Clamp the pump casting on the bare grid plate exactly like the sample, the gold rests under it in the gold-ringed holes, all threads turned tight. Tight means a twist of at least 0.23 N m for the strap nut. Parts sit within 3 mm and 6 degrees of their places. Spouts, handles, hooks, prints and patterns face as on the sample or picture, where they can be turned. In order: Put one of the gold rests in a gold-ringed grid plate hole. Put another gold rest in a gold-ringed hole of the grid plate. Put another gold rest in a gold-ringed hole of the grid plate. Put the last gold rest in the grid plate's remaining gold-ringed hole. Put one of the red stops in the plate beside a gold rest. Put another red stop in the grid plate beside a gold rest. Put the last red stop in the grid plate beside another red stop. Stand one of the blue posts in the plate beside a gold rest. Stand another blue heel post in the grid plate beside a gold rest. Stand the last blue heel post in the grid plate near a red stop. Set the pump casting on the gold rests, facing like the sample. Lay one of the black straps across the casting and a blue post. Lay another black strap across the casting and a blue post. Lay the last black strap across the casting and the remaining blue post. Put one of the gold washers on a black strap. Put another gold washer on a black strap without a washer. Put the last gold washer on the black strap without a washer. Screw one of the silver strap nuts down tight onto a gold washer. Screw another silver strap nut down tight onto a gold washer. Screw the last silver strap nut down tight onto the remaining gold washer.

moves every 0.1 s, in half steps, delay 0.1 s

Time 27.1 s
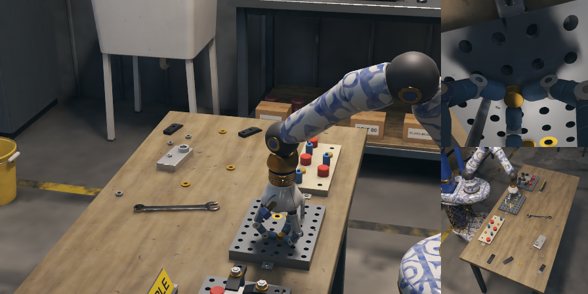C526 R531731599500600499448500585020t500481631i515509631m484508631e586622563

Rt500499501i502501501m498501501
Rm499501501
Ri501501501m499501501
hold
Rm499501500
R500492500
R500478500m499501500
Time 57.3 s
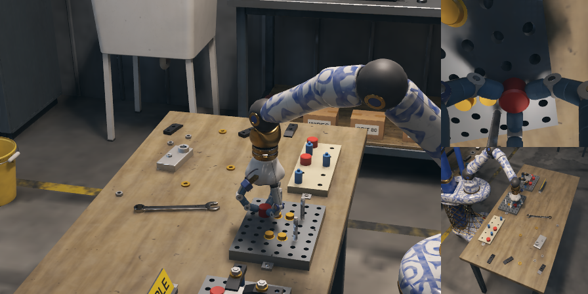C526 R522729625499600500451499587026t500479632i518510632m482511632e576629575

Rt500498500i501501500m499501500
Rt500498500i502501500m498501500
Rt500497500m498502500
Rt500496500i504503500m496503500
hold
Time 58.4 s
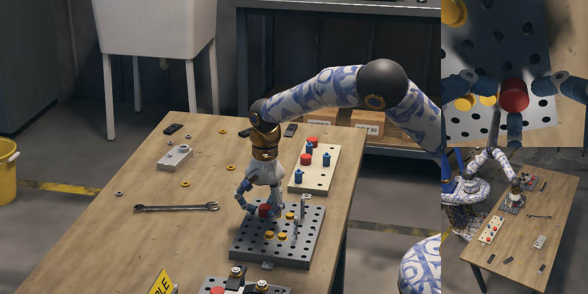C526 R522728625499600500451499587039t500472632i524514633m476514632e576629575

R500468500e507492493
R500448500
R500434502t500499501i501500500m499501500
R506436513
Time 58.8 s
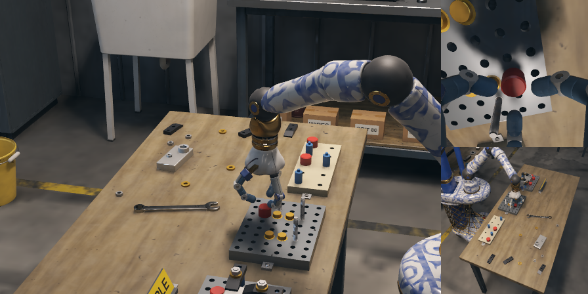C526 R522720625499600500451499587039t500472632i524514633m476514632e578627574

R514450530
R527468562
R537484591
R543494606
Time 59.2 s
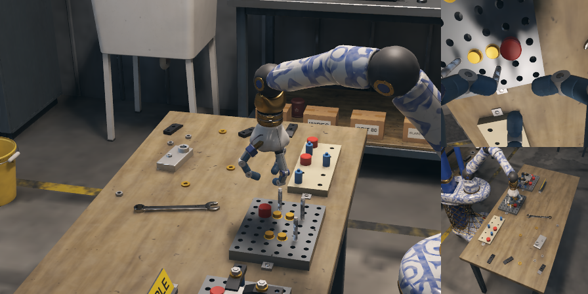C526 R527710635499600500451499587041t500471633i525514633m475515633e581624577

R545498608
R547500609500502498500e486522561
R547500609e486526565
R545500608500500500500e493526570
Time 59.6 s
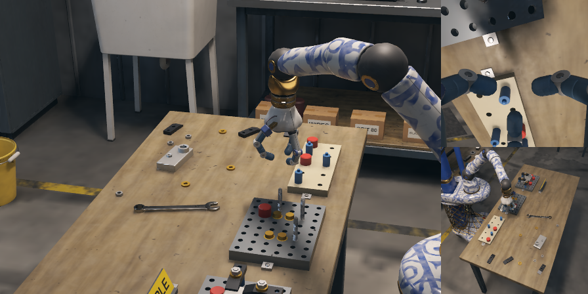C526 R537710659500600500452500587041t500471633i525514633m475515633e579627591

R547500609e497528576
R545500608
R545500608
R547500609502502500500
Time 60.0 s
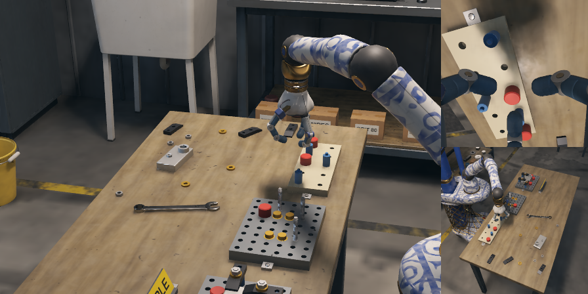C526 R546710683500600499451500587041t500471633i525514633m475515633e578633608

R547502609
R543506608
R543512606500500500500
R538534587
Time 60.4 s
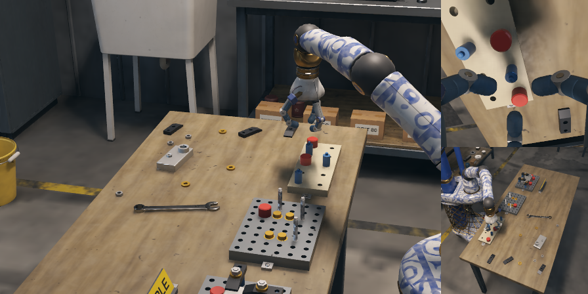C526 R557711707500600499452500588041t500471633i525514633m475515633e583644628

R526552566
R513558538
R504552515
R500530502
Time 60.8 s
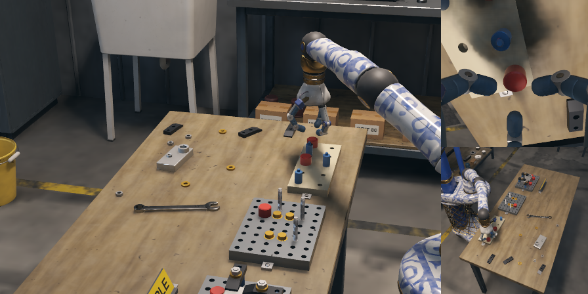C526 R562722720500600499452501588041t500471633i525514633m475515633e590659643

hold
R500500500
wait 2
R500506500
R500514500502500498500
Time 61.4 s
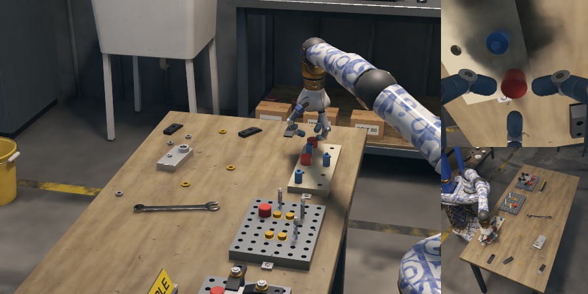C526 R562724720500600500452500588041t500471633i525514633m475515633e589660643

R498520500
R498520498
R500518500
R500510500
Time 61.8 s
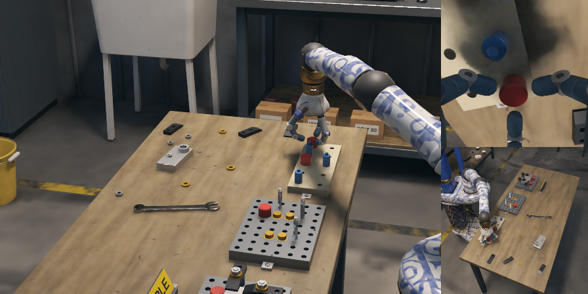C526 R562728720500600500452500588041t500471633i525514633m475515633e587660642

R500504500
hold
Rt500504500i497499500m502498500
Rt500506500i496498500m504497500
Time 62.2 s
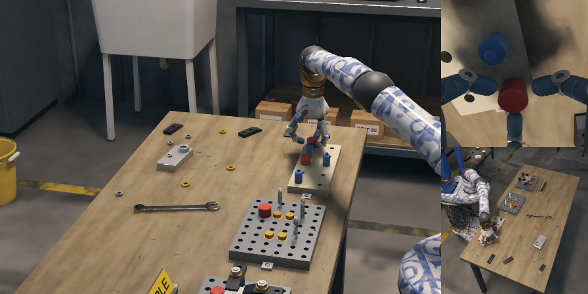C526 R562730720500600501452500588041t500471633i525514633m475515633e587661642

Ri496498500
Rt500504500i496497500m504498500
Rt500498500i496497500m504498500
Ri496497500m504498500
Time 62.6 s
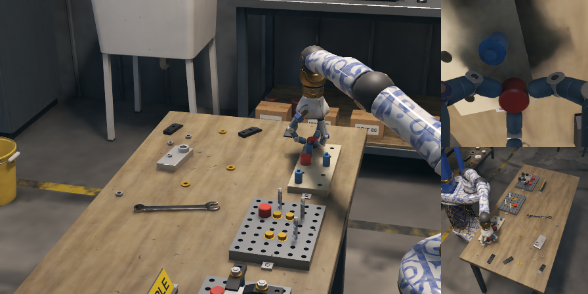C526 R562730720500600501452500588030t500477633i520511633m480512633e587661642

Ri495498500m504498500
Rt500502498i497499498m502499498
Rt500506497i494497496m506497496
Rt500509496i490495493m510495493
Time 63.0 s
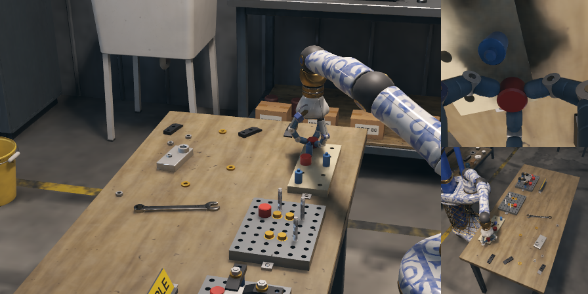C526 R562730720500600501452500588028t500475632i518510633m482510633e587661643

Ri490495493m510494493
hold
Rm509494494
Ri491495494
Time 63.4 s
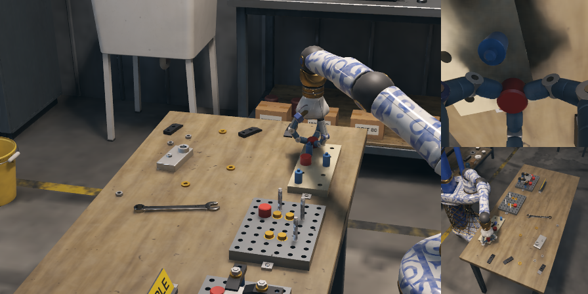C526 R562730720500600501452500588025t500477632i517509632m482510632e587661642

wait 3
R500488500
R500478500
R502466500
R500456500
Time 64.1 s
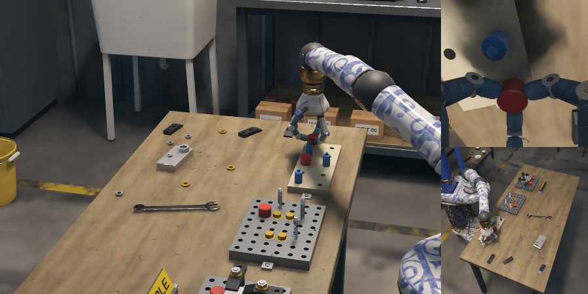C526 R562727720500600501452500588025t500477632i517509632m482510632e588660643

R500440498
R497426494
R489426472e493468477
R478438447
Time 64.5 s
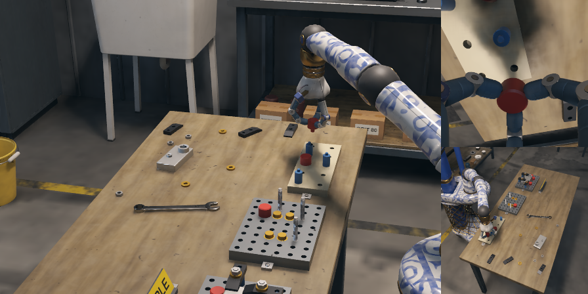C526 R561713719500600501452500588025t500477632i517509632m482510632e590657643

R466460417
R460480396
R456492386
R454498383
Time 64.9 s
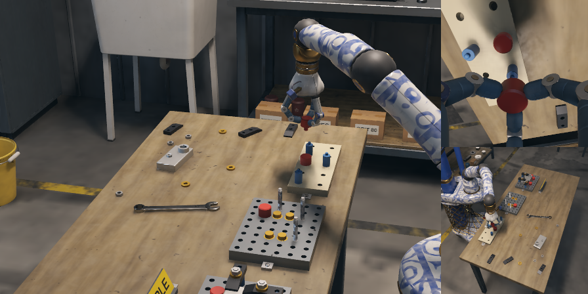C526 R553706699500600501452499588025t500477632i517509632m482510632e583642626

R454500385t500507496i491496495m510495495
R456500386498502500500e489462410
R456498386
R454498385
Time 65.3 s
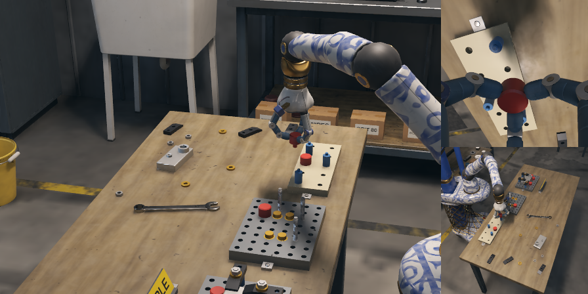C526 R544706674500600501453499588025t500478632i517510632m483511632e579631604

R453498387
R453500387
R455500388
R455498388
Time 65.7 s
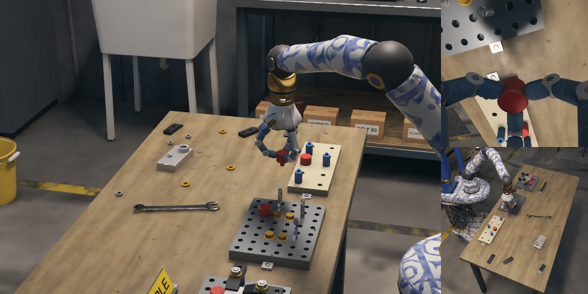C526 R533706649500600501453500588025t500478632i517510632m483511632e581624587

R455498388e508494438
R453502387
R453510387
R457520392500500500500
